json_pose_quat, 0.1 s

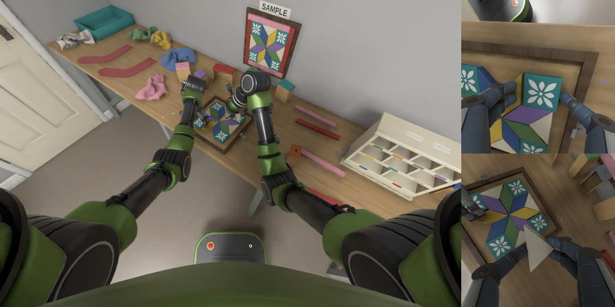R 649 -30 162, 48 -6 -87, 40 -87 29, 28, tips 0 -23 145, 12 22 146, -12 22 146. L 708 163 33, -11 -16 -98, 58 79 -20, 67, tips 0 43 145, 12 -41 147, -12 -41 147. Base. Head 0 60. Camera 102 0 747, 50 0 -87, 0 -100 0
{"right": {"position": [0.649, -0.030, 0.162], "rotation": [0.093, 0.938, 0.238, 0.233], "gripper": 0.028, "thumb": [0.000, -0.023, 0.145], "index": [0.012, 0.022, 0.146], "middle": [-0.012, 0.022, 0.146]}, "left": {"position": [0.708, 0.163, 0.033], "rotation": [0.029, -0.309, -0.946, 0.094], "gripper": 0.067, "thumb": [0.000, 0.043, 0.145], "index": [0.012, -0.041, 0.147], "middle": [-0.012, -0.041, 0.147]}, "base": [0.000, 0.000, 0.000], "head": [0.000, 1.046]}

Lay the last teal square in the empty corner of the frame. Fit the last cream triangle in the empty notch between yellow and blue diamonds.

{"right": {"position": [0.641, -0.030, 0.162], "rotation": [0.093, 0.938, 0.238, 0.235], "gripper": 0.013, "thumb": [0.000, -0.014, 0.142], "index": [0.012, 0.014, 0.144], "middle": [-0.012, 0.014, 0.143]}, "left": {"position": [0.707, 0.162, 0.033], "thumb": [0.000, 0.042, 0.145]}, "head": [0.003, 1.046]}
